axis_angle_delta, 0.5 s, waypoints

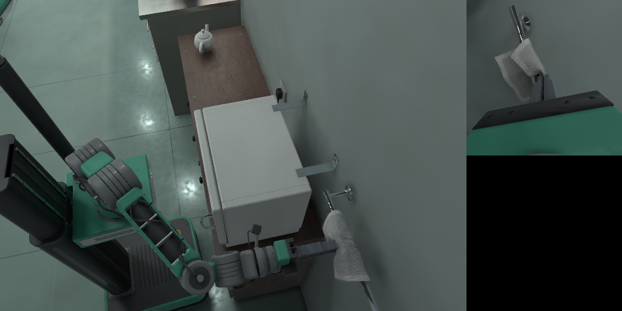R 637 -438 1208, 100 -7 -2, 2 0 100, 3. Camera 367 -656 2020, 11 56 -82, 96 -27 -5

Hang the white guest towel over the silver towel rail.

position: -0.4 0.1 -5.5; rotation: -0.03 -0.99 0.16 1.0; gripper: 0.2
